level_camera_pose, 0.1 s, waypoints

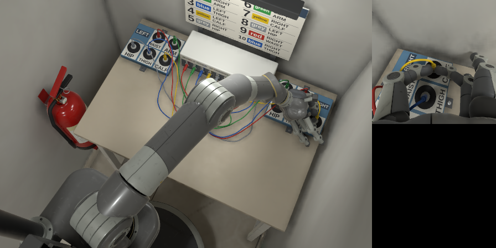R 436 1412 565, 73 67 -13, -20 3 -98, 4, tips 0 -15 159, 30 94 177, 0 12 161, -30 94 177. Base. Camera 1470, -3 93 36, 100 3 0
R609853391573567487480503402004t500500500i500500500m500500500r500500500 B500500500

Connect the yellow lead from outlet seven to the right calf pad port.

R609854391573568487480502402000t500514491i500501499m500480487r500501499
